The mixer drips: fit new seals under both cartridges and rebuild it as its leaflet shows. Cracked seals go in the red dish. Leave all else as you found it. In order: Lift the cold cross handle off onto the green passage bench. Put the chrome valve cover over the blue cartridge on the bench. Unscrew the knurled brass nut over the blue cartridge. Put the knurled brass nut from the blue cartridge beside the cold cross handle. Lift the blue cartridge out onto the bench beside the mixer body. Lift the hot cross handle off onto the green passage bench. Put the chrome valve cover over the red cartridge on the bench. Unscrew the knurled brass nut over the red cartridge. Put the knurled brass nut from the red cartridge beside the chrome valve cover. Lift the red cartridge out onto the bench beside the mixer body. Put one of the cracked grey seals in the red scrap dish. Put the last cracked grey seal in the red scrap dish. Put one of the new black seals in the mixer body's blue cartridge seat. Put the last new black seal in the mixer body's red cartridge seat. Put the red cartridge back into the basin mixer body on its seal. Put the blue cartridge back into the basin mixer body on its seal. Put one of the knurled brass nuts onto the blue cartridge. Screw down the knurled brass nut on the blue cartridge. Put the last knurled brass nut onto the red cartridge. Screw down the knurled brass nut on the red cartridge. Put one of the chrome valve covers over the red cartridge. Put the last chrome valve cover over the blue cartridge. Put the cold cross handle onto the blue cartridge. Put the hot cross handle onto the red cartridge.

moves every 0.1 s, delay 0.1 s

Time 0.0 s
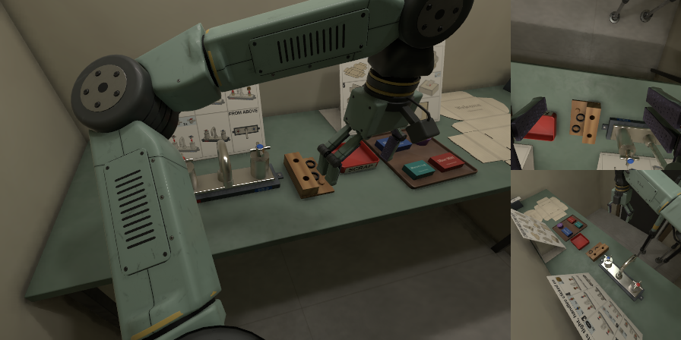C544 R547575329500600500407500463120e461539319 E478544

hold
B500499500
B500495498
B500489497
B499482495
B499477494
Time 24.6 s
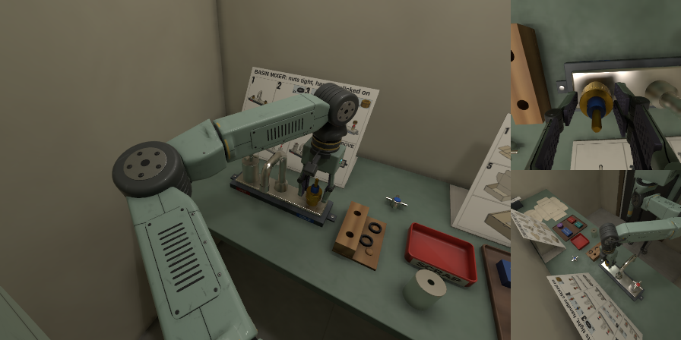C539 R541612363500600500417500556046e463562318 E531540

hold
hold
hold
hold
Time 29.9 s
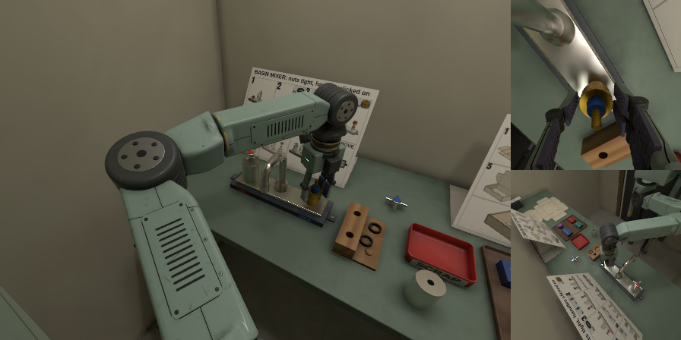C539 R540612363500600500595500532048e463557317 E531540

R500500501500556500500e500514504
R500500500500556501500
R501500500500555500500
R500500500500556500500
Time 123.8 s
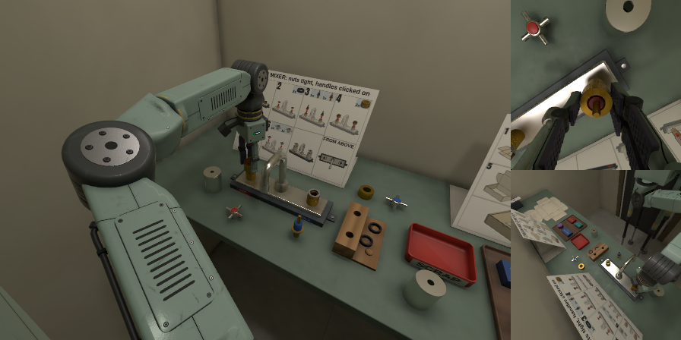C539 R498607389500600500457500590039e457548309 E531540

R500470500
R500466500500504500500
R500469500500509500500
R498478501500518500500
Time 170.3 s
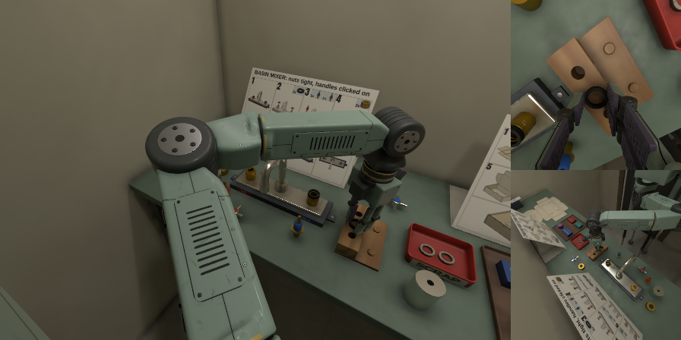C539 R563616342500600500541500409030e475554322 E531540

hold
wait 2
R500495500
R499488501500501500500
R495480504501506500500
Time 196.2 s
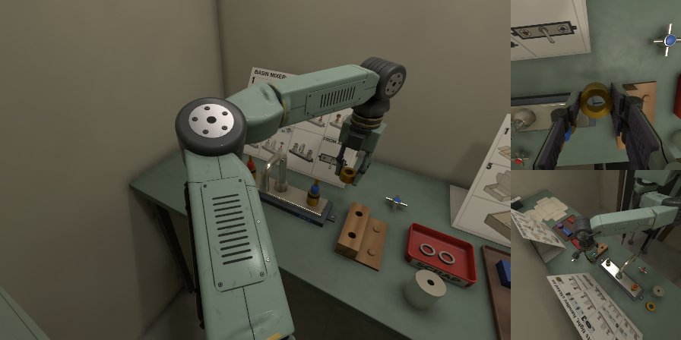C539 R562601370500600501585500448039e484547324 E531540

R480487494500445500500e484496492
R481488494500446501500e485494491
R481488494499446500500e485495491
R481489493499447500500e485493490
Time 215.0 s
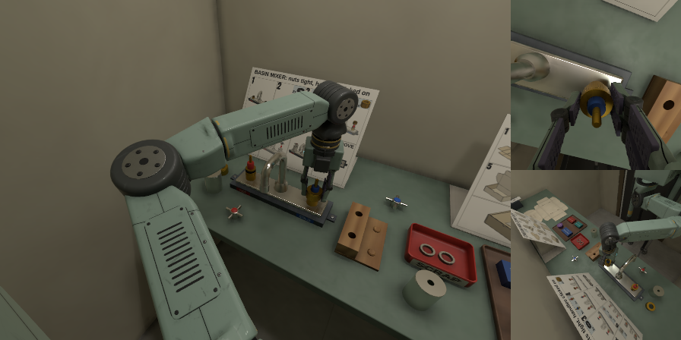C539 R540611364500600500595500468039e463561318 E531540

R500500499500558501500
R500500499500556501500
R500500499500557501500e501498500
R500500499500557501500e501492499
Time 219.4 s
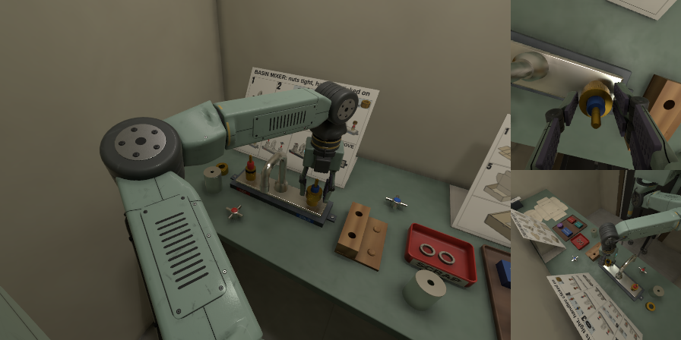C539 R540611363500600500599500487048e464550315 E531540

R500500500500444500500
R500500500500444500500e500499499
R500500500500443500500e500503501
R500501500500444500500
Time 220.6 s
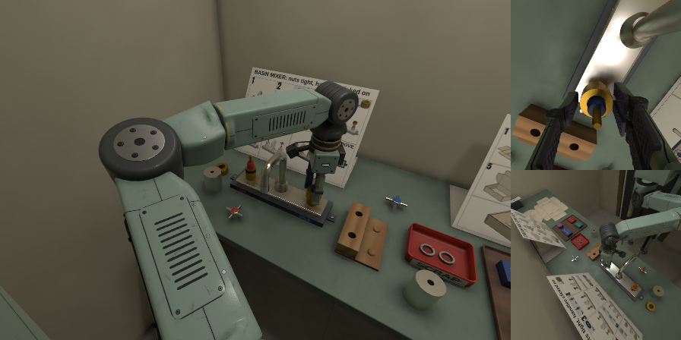C539 R541611363500600500507500600045e464550315 E531540

hold
hold
hold
hold
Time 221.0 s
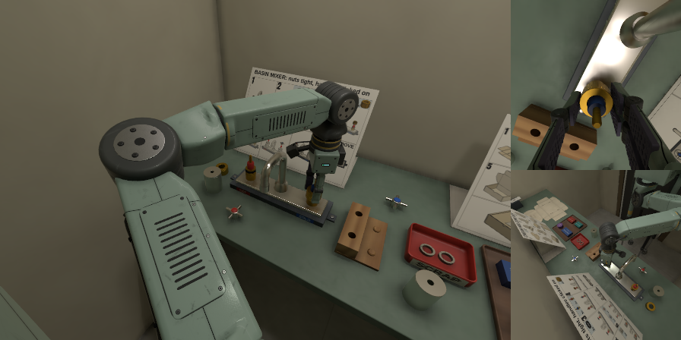C539 R541611363500600500507500600039e464550315 E531540

hold
R500500500500523500500
R500500500500545500500
R500500500500555500500
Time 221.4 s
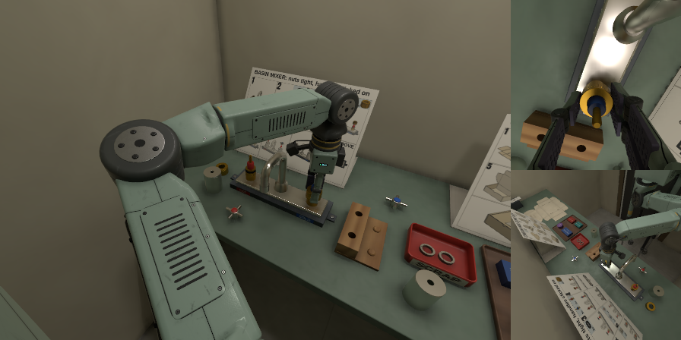C539 R540611363500600500527500596039e464551315 E531540

R500500500500557500500
R500500500500557500500
R500500500500556500500e500515505
R500500500500557500500
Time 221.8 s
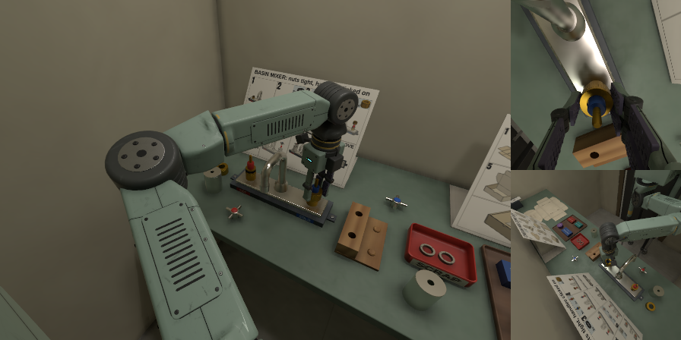C539 R540611363500600500589500546039e463556317 E531540

R500500500500557500500
R500500500500558500500
R500500500500557500500
R501500500500556500500
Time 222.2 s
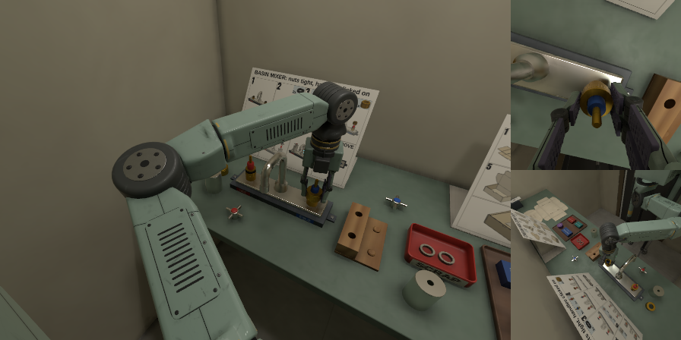C539 R540612363500600500594500467039e463562318 E531540

R501500500500557500500
R501500500500557500500
R500500499500556500500e499499499
R500500499500556500500e500495499
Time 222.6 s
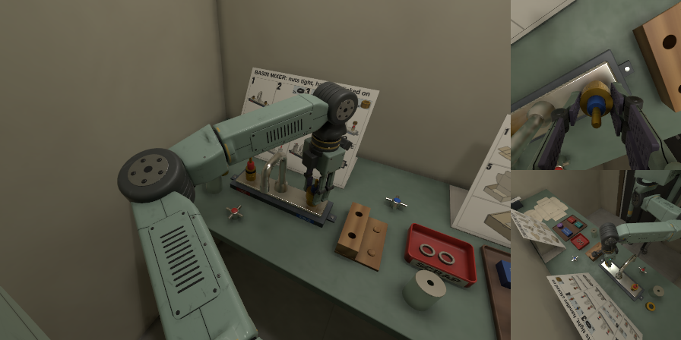C539 R540612364500600500541500409039e463566319 E531540

R500500499500557500500
R500500499500557500500
R500500499500557500500
R500500499500558500500e499494498
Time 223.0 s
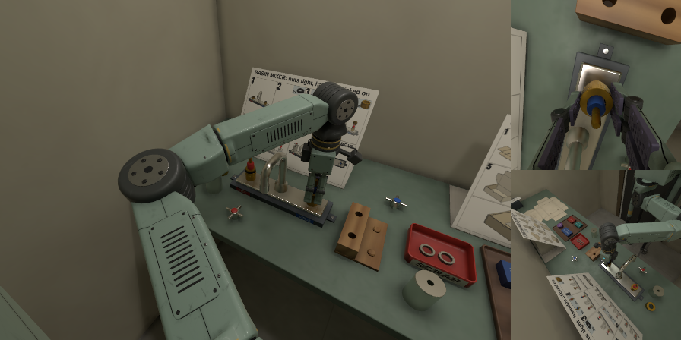C539 R540612364500600500461500408039e463566319 E531540

R500500499500556500500
R500500499500557500500
R500500499500557500500
R500500499500556500500e499503500
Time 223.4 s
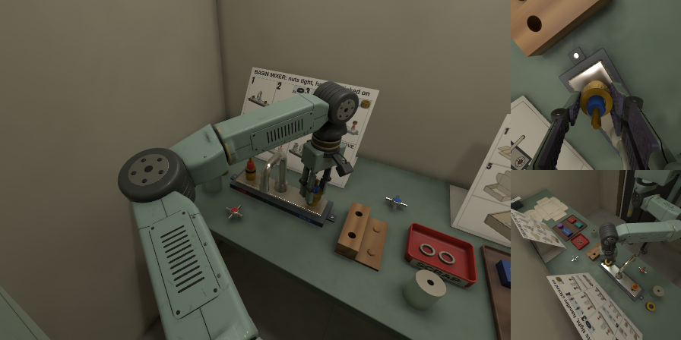C539 R540612364500600500406500465039e463566319 E531540

R500500499500557500500e498491497
R499500499500556500500
R499500499500553500500
R499500499500534500500
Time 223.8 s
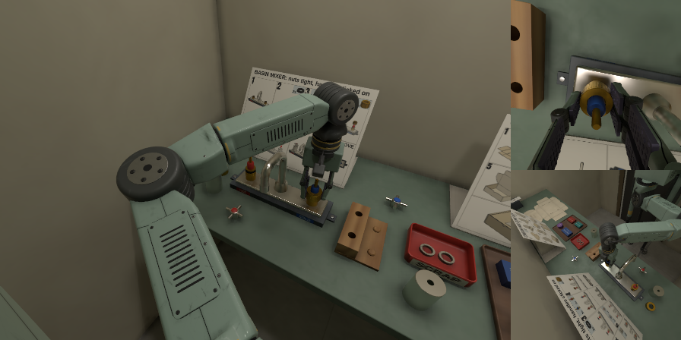C539 R540612363500600500410500544039e463565319 E531540

R499500500500514500500
hold
hold
R499500500500500500515
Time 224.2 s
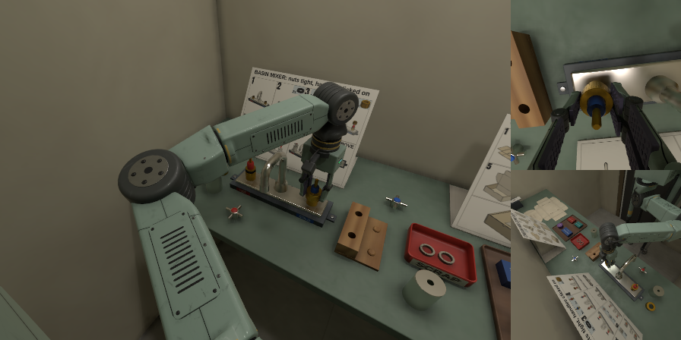C539 R541612363500600500421500562039e463566319 E531540

R499500500500500500509
hold
hold
R501500500500496500500
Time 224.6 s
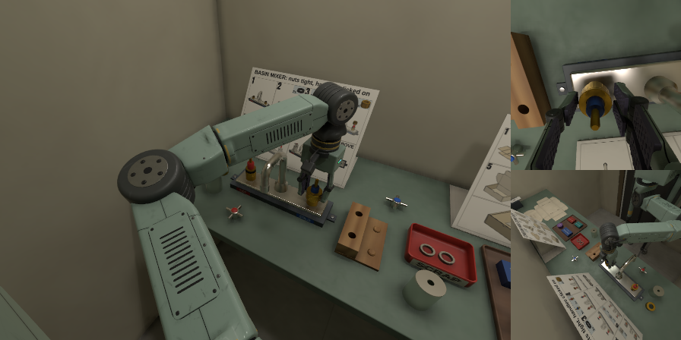C539 R540612363500600500421500562048e463566319 E531540

R500500500500476500500
R500500500500455500500
R500500500500444500500
R500500500500442500500
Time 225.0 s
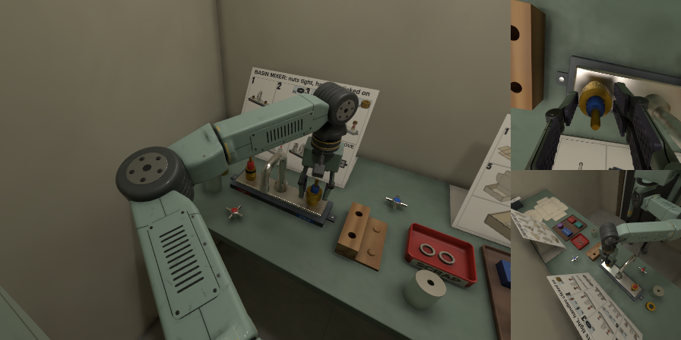C539 R540612363500600500403500524048e463565319 E531540

R500500500500442500500
R500500500500442500500
R500500500500443500500
R500500500500442500500
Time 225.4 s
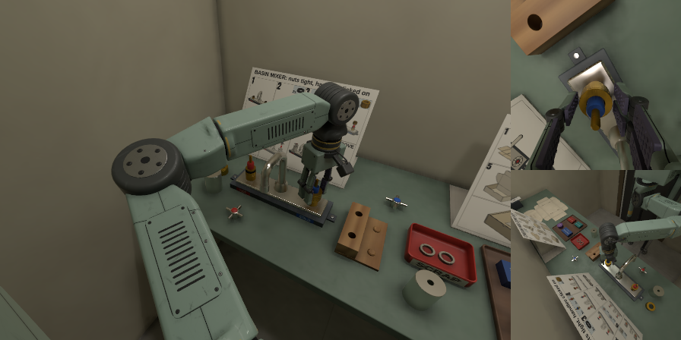C539 R540612363499600500417500444048e463560318 E531540

R500500500500442499500
R500500500501443500500
R500500499500441500500e501483495
R500500500500442500500
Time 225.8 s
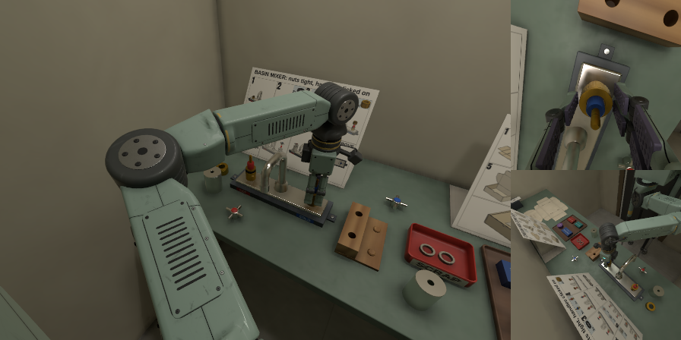C539 R541612363500600500484500401048e463555317 E531540

R500500500500442500500
R500500500500443500500e499500499
R500499500500442500500
R499500500500442500500e499499499
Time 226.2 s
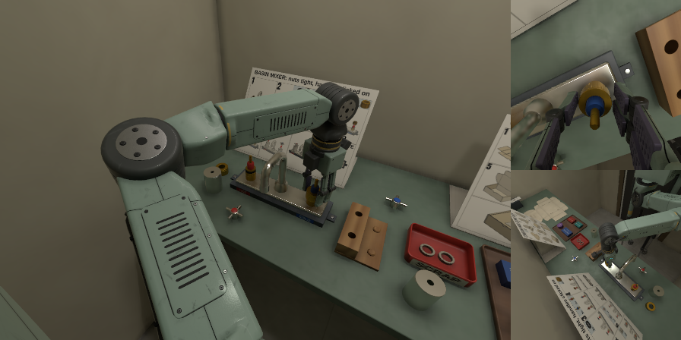C539 R540612363500600500562500422048e464550315 E531540

R500500500501441500500e499502500
R500501500500443500500
R500500500500442500500e499502500
R500499500500441500500e499503501
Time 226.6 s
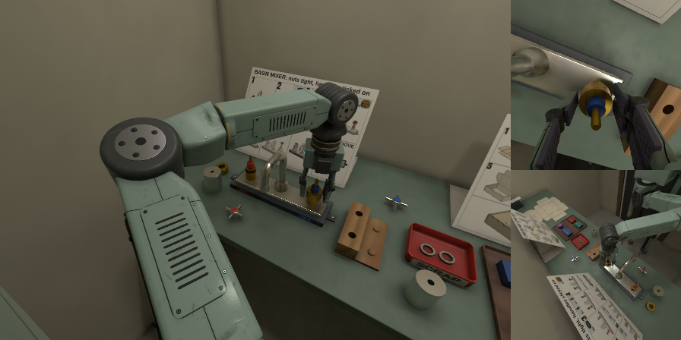C539 R540612363500600500600500493048e464550315 E531540

R500501500500441500500
R500501500500441500500e500498499
R500500500500442500500e500501500
R500500500500445500500
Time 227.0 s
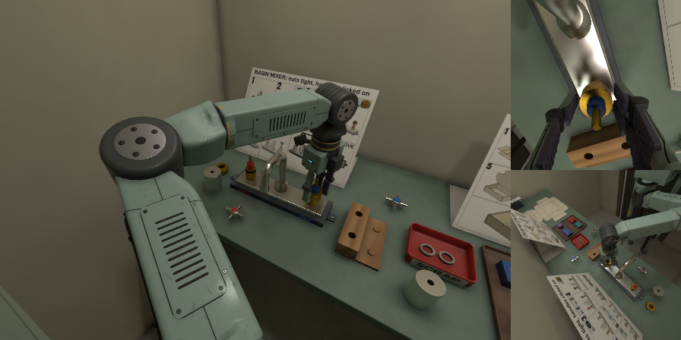C539 R540612363500600500571500570048e464550315 E531540

R500499500500465500500
hold
R500500500500498500500
R500501501500500500477
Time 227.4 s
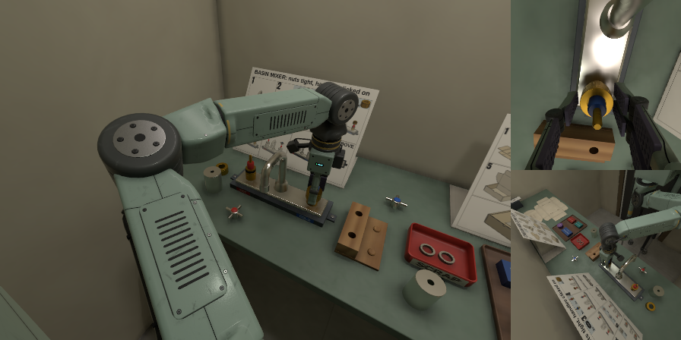C539 R540612363500600500537500593048e464549315 E531540

hold
R500500500
hold
hold
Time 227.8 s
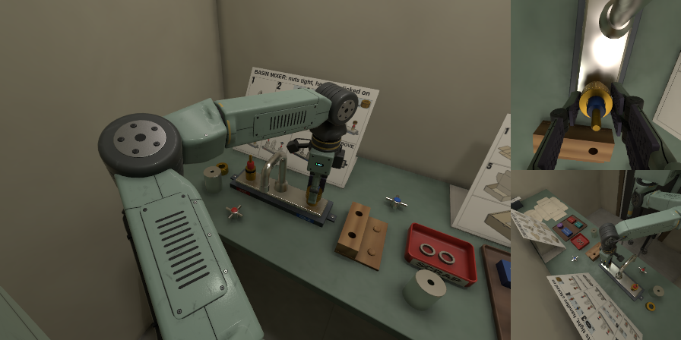C539 R540612363500600500537500593040e464549315 E531540

hold
hold
hold
R500500500500523500500
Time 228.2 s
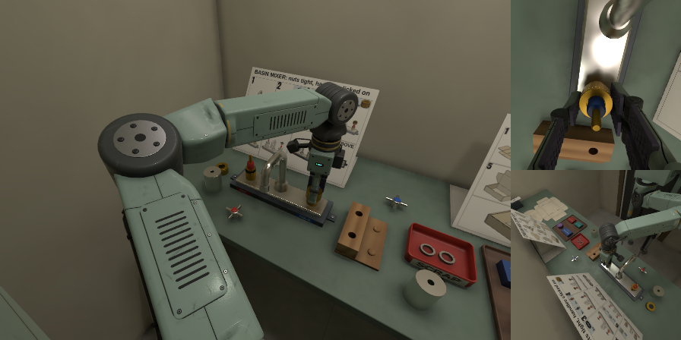C539 R540612363500600500537500593039e464549315 E531540

R500500500500546500500
R500500500500557500500
R500500500500557500500
R500500500500557500500e498517505
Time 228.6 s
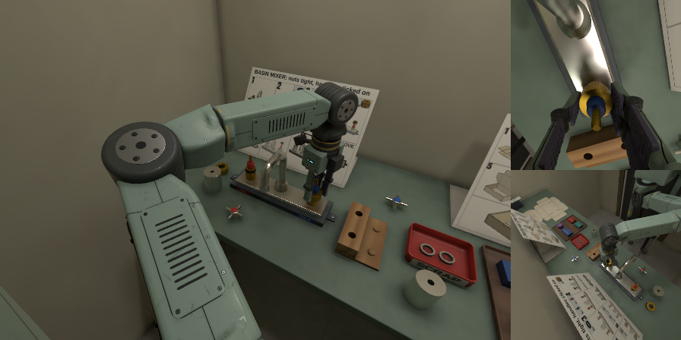C539 R540612363500600500584500554039e463552316 E531540

R500500500500558500500
R500500500500557500500
R500500500500557500500
R500500500500557500500
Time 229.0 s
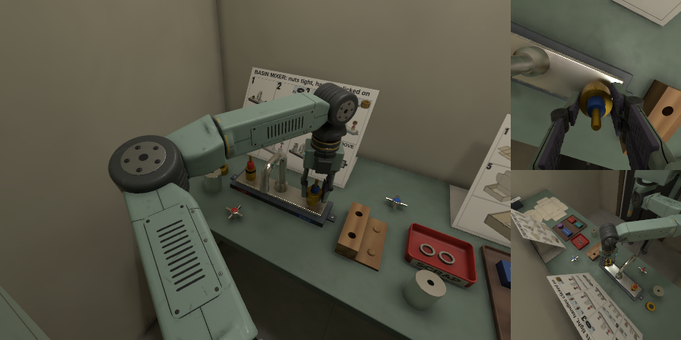C539 R540612363500600500597500475039e463559317 E531540

R500500500500557500500
R500500500500557500500
R500500500500557500500
R500500500500558500500
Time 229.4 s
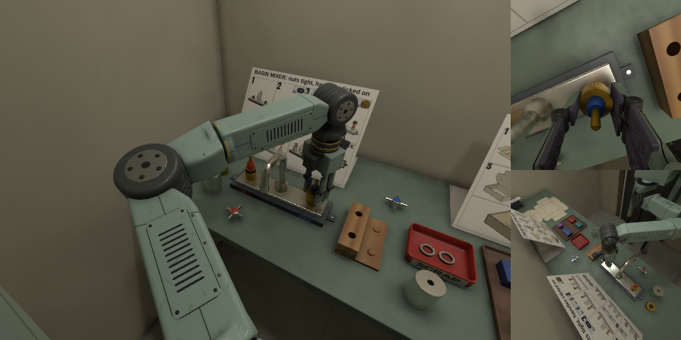C539 R540612363500600500547500412039e463563318 E531540

R500500500500557500500
R500500500500558500500
R500500500500557500500e500496499
R500500500500558500500
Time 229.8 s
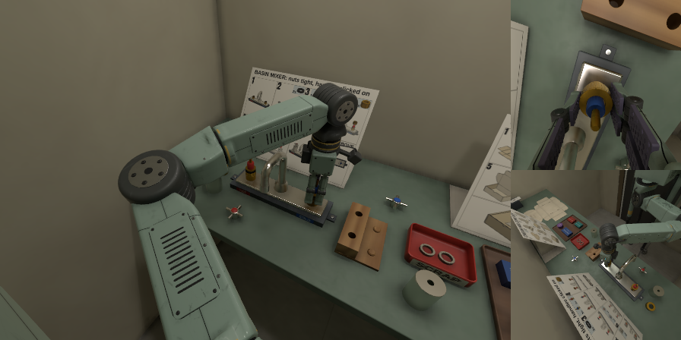C539 R540612363500600500468500405039e463567319 E531540

R500500499500557500500
R500500499500557500500
R500500499500556500500e500504501
R500500500500551500500e499491498
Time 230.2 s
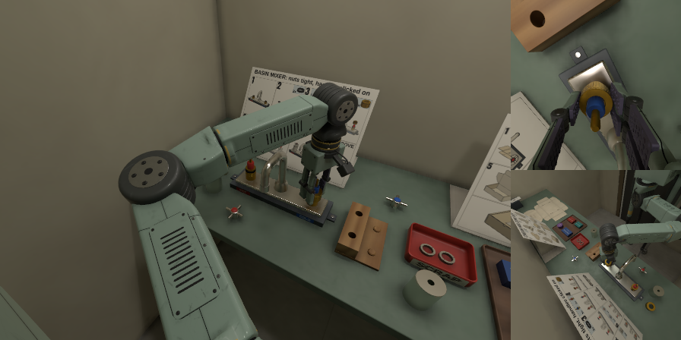C539 R540612363500600500409500459039e463567319 E531540

R500500500500544500500
R500500500500538500500
R500500501500535500500
R500500500500531500500
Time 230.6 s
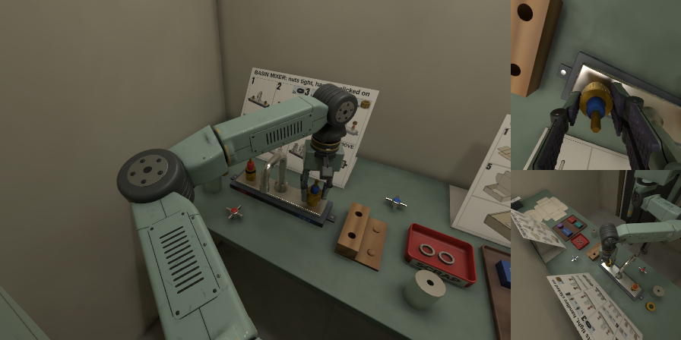C539 R541613363500600500402500518040e463566319 E531540

R499500500500527500500
R500500500500524500500
R500500501500520500500
R501500501501513500500
